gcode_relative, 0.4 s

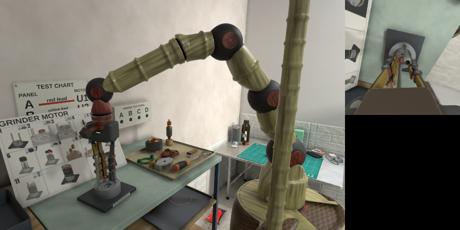R 404 517 88, 0 -1 -100, -84 -54 0, 24. Camera -244 781 440, 74 -64 -22, -65 -76 0

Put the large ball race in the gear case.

G91 G1 X-0.2 Y-0.4 Z-9.0 A0.0 B0.0 C0.0 S18.8
